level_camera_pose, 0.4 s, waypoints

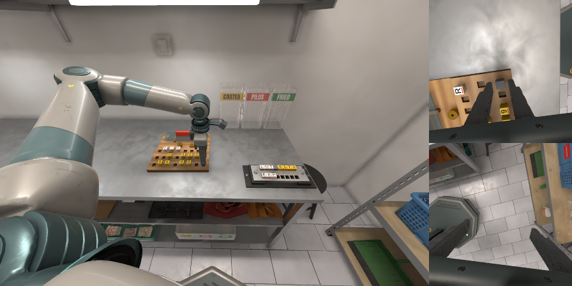R 571 312 -27, 0 100 0, 91 0 -41, 128. L -51 485 449, 0 100 0, 0 0 -100, 33. Base. Head 24 41. Camera 550, 0 66 75, 100 0 0
R643578243500600500591500459128 L487621362500600500500500400033 B500500500 E500500

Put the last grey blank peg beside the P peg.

L487627362 E499500
